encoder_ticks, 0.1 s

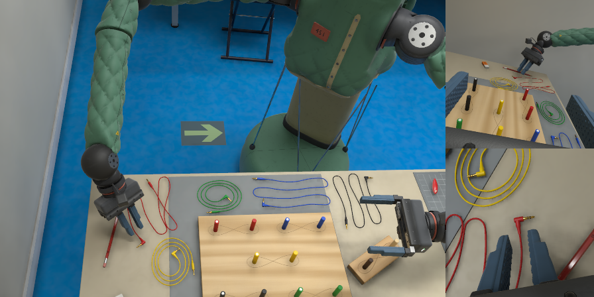R joints 106 31 -125 71 -37 49 -61, 995 -158 41, 13 53 -84, 97 -23 0, 19. L joints 49 73 -41 111 -36 31 -56, 771 343 252, 50 -86 -7, -86 -51 6, 110. Torso joints 503. Camera 1390 243 1122, -55 -26 -79, -53 85 9
3251,2397,623,2856,1629,2602,1358,19,2603,2880,1578,3315,1637,2404,1406,110,503

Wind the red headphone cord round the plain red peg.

3250,2392,621,2856,1628,2596,1367,19,2603,2880,1578,3315,1638,2404,1406,110,503
